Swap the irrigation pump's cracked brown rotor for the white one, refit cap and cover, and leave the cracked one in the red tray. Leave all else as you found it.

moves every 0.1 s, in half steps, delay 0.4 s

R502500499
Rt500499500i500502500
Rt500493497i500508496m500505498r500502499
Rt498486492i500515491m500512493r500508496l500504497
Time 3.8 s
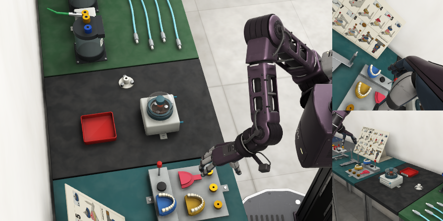C554 R551834438500600500400500497081t513490603i518589604m503590605r489590602l476588586e575761501

Rt500483489i500518489m500514491r500515490l499508494
Rt498486489i500516488m500513490r500516489l498515487
Ri500509492m500511491
Ri500505494r500508494l498511488
Rt501498498
Rt502500500i500499500m500499501r500500499l500501498
R489504523500506500500t502506506i500494505m500495504r500494504l502495505
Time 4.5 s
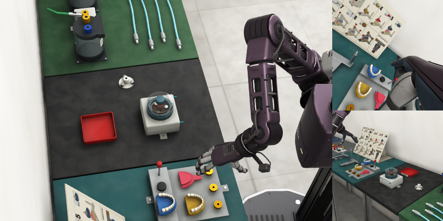C554 R551834438500600500400500497081t512475595i518602598m503602598r489600596l476592583e575761501

R470508558500514500500t501509507i500494504r500495504
R453514593500524500500t501504503i500495504m500495504r500496504l501497504
R444516611500530500500i500495504m500496504r500496503e491504575
R440518617500534500500t500499500m500496504r500496503e496506575
R441516618501536502500i500499501m500499501
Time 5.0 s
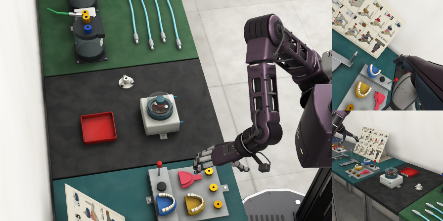C554 R551834438500600500400500498081t512469590i518609591m503609592r489609589l475603573e575761501

R441518618503536501500t500509504i500493503m500495501
R439518619503536501500t500503501i500499500m500499500
R443518613502532499500t500508503i500495502m500496501e498520565
R447516604500528500500t500498500i500503499m500501501e503518558
R463510573501520502500m500501500e504514540
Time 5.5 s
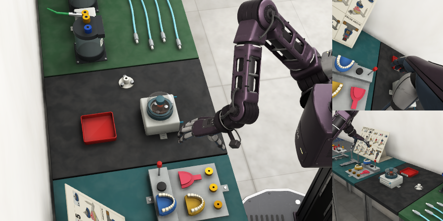C554 R537838465500600499403500523081t513475595i518601597m503602598r489602595l476598578e572763519

R483504534t500497499
hold
hold
hold
hold
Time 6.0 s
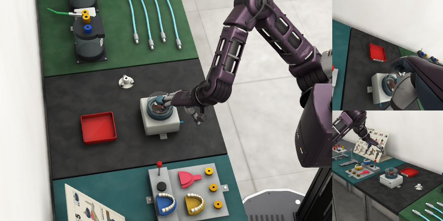C554 R524842492500600499412501547081t513480598i518599598m503600599r489601595l476598578e572768535

hold
R503498496
R502498495
hold
hold
hold
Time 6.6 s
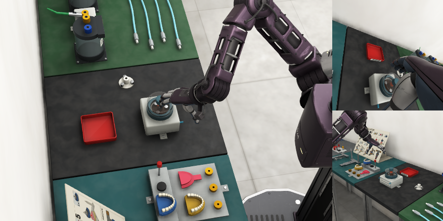C554 R523843493500600500412500548081t513479597i518600598m503601598r489601595l476598578e572768536

B501499500
B504491502
B510478506
B516463510
B521453513
B523449514
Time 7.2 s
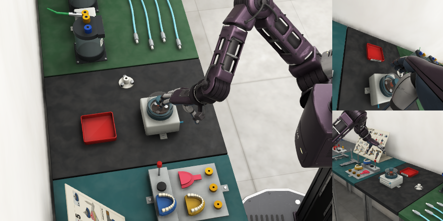C554 R523842493500600500412500548081t513479597i518600598m503601598r489601595l476598578e572768536

B523450513
B520455512
R504498494 B515467509
B509481505
hold
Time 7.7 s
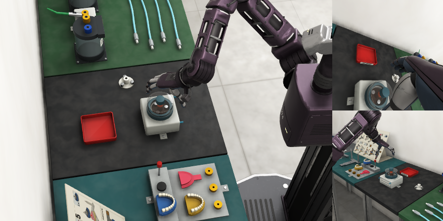C554 R512842510500600500410500544081t513479597i518600598m503601598r489601595l476598578e561768552

hold
hold
hold
hold
hold
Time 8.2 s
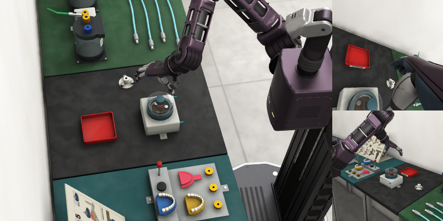C554 R505842518500600500409500542081t513479597i518600598m503601598r489601595l476598578e551768564

hold
hold
R511526510500526500500
R521554521500556500500e479508459
R524576524500582500500e473508424
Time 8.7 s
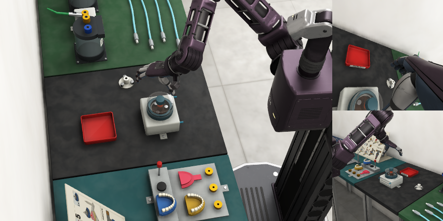C554 R505842518500600500409500542081t513479597i518600598m503601598r489601595l476598578e551768564

R522580518502596499500e464520415
R514568511502604499500e460538424
R507554506500606500500e463542431
R503544501500598500500e473536438
R502538499500586500500e476538454
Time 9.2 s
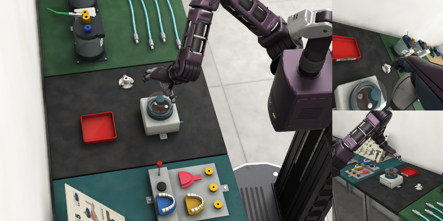C554 R508853522500600500433500574081t513479597i518600598m503601598r489601595l476598578e548769557

R501534497500556500500
R501532497500530500500t500502502i500492505m500494504r500494504l500495504
R502520499t500512506i500486507m500488507r500488507l500490508
Ri500485507m500488506r500488506l500490508
Ri500493503m500488503r500488503l500490506
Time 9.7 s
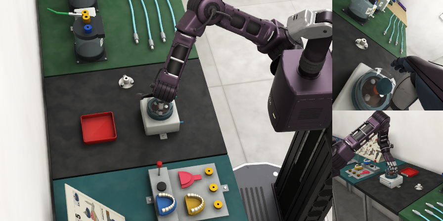C554 R510866523500600500508500600081t513479597i518600598m503601598r489601595l476598578e540778541

Rt500505502i500501500m500495501r500496501l500496503
R503500496t500500501i500499500m500499500r500495500l500497502
Rt500507502i500494502m500499501
Rt500509502i500491503m500497500l501498501
Rt500512503m500495500r500498500l501498501
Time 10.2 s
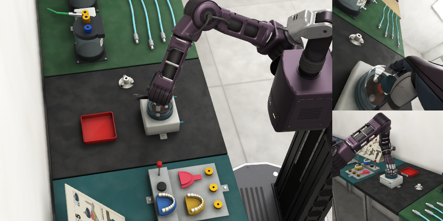C554 R510869524500600500516500599081t513488603i518591604m503587605r490587602l476585587e538782539

Rt500514504i499491503r500498500
hold
hold
R502502499501452502500t499509503i499493502m500497500
R502502499501402502500
